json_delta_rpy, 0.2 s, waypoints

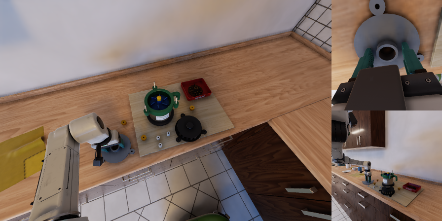R 716 370 22, 0 0 -100, 4 -100 0, 62. Base. Head -14 59. Camera 508 178 601, 50 -13 -86, -25 -97 0

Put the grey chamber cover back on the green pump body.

{"arm": {"position": {"x": 0.3, "y": 0.0, "z": 0.2}, "rotation": {"roll": 0.0, "pitch": -0.1, "yaw": 0.0}, "grip": 0.23}, "head": {"pan": 0.1, "tilt": 0.0}}
